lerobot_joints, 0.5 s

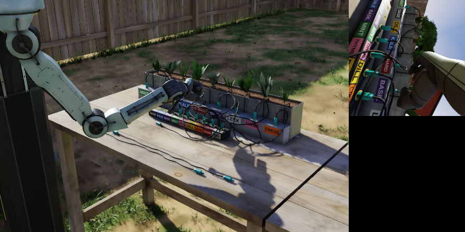R joints -60 26 88 50 -58 -109, 324 703 141, 37 79 -50, -84 51 19, 28, tips 22 24 128, 22 90 130, 8 52 90, -13 49 80. Torso joints 640. Base. Camera 1410 -623 760, -64 67 -38, 73 69 -3
{"j1.pos": -59.9, "j2.pos": 25.9, "j3.pos": 87.9, "j4.pos": 50.3, "j5.pos": -58.0, "j6.pos": -109.0, "grip.pos": 24, "thumb_x.pos": 22.4, "thumb_y.pos": 24.0, "thumb_z.pos": 128.2, "index_x.pos": 21.8, "index_y.pos": 89.7, "index_z.pos": 130.0, "middle_x.pos": 8.2, "middle_y.pos": 52.2, "middle_z.pos": 90.0, "ring_x.pos": -13.4, "ring_y.pos": 48.6, "ring_z.pos": 79.8, "t1.pos": 639.7, "forward.pos": 0.0, "left.pos": 0.0, "turn_left.pos": 0.0}

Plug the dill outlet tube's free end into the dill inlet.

{"j1.pos": -62.8, "j2.pos": 18.2, "j3.pos": 104.4, "j4.pos": 37.0, "j5.pos": -56.6, "j6.pos": -64.9, "grip.pos": 22, "thumb_x.pos": 21.6, "thumb_y.pos": 25.5, "thumb_z.pos": 128.3, "index_x.pos": 21.9, "index_y.pos": 87.0, "index_z.pos": 130.1, "middle_x.pos": 8.2, "middle_y.pos": 52.2, "middle_z.pos": 90.1, "ring_x.pos": -13.4, "ring_y.pos": 48.6, "ring_z.pos": 79.9, "t1.pos": 639.7, "forward.pos": -0.2, "left.pos": 0.0, "turn_left.pos": 0.0}
